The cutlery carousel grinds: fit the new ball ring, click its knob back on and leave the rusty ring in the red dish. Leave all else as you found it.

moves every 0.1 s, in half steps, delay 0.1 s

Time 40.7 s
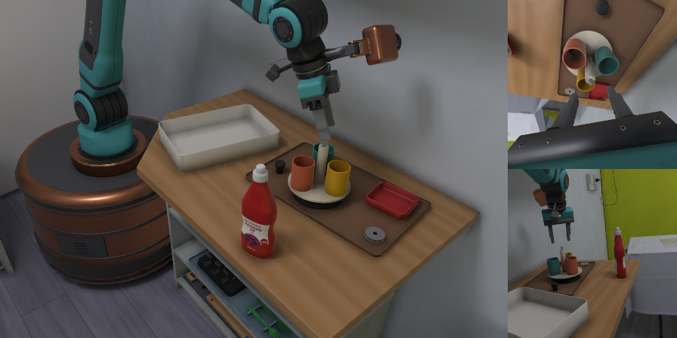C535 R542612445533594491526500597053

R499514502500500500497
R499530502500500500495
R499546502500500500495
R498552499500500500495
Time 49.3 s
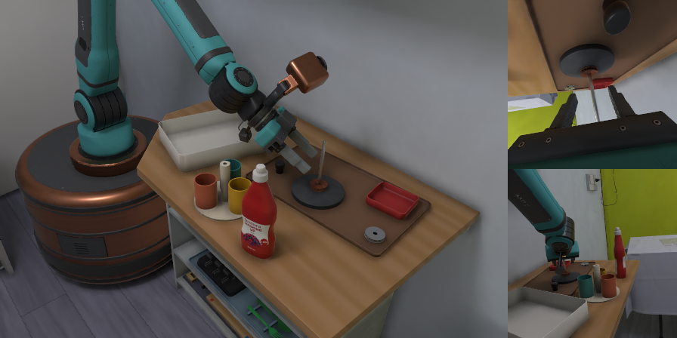C535 R536633448574561473534500594057

R510510495
R521524492500500500497
R529538489
R528542491500500500496
R522542491
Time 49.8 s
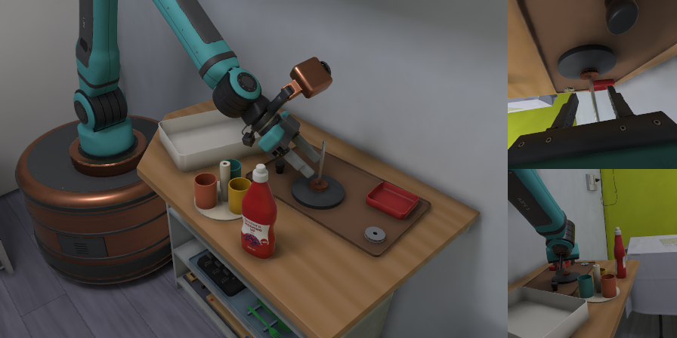C535 R539636447574562473534500594054

R517540494
R513534495
R510526498
R506514500
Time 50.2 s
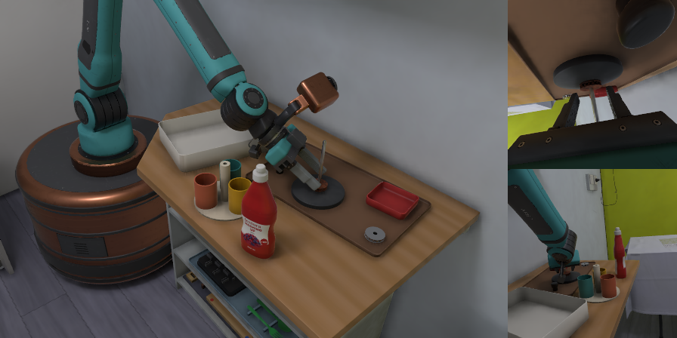C535 R542643445574562473534500594050

R503506500
hold
hold
R499496501500500500495
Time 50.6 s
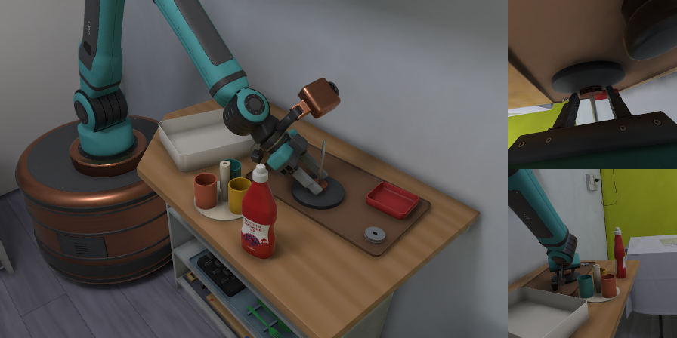C535 R543646445574562473534500594050

hold
hold
R499498501500500500495
hold
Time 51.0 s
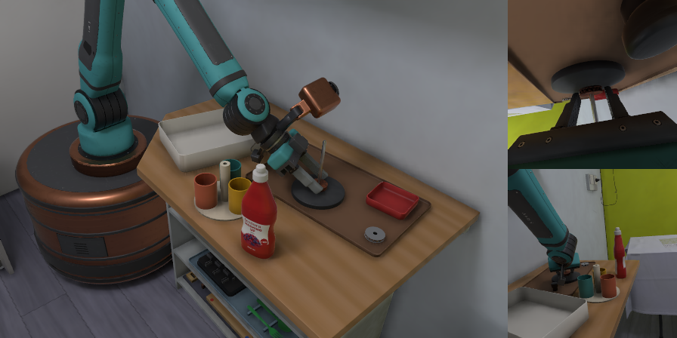C535 R543645445574562473534500594045

R499498501500500500495
hold
R499496501500500500495
hold
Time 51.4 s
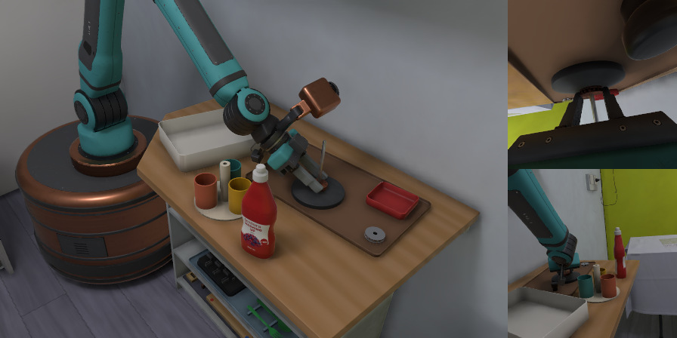C535 R543645445574562473534500594036

R499496499500500500495
hold
hold
R499498501
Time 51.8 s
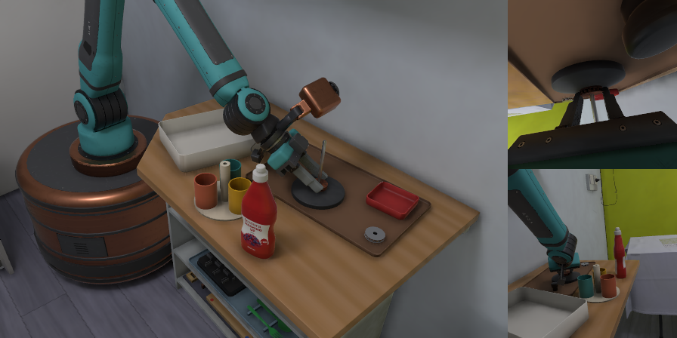C535 R543645445574562473534500594036

hold
hold
hold
R499478501
R499456501
